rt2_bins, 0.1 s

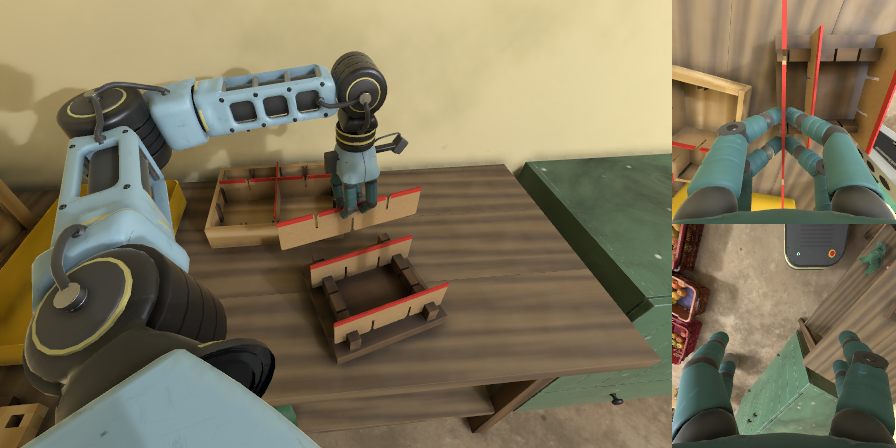R 416 -225 1122, 0 0 -100, 0 100 0, 112, tips 19 -66 131, 19 66 131, -19 66 131, -19 -66 131. L 415 371 971, 1 0 -100, -35 -94 0, 0, tips 19 6 130, 19 -7 131, -19 -7 131, -19 6 131. Head 49 45. Camera 106 62 1364, 46 53 -71, 75 -66 0

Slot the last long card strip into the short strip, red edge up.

0 128 128 128 128 128 128 0 128 128 128 128 128 128 128 128 128 128 128 128 125 145 129 128 128 123 255 128 128 128 128 128 128 128 128 128 128 128 128 128 128
